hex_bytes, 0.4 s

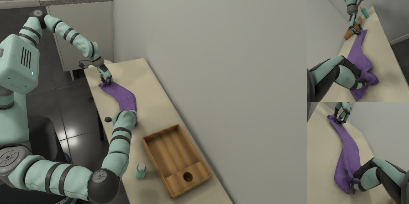R 8 855 543, 2 100 4, 37 -5 93, 7, tips 12 25 105, 18 43 106, 4 45 106. L -142 854 784, 4 100 -2, -86 5 51, 8, tips 12 -23 105, 18 -43 106, 4 -45 106. Base. Camera 1690, 11 78 62, 99 -14 0

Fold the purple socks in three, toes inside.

7FE82878E8537DF7FAFFF80D81C7F87FB7DF7F47FE7F97FF800800800800800800FFF80078D7E27F88267F48008317F5800800800
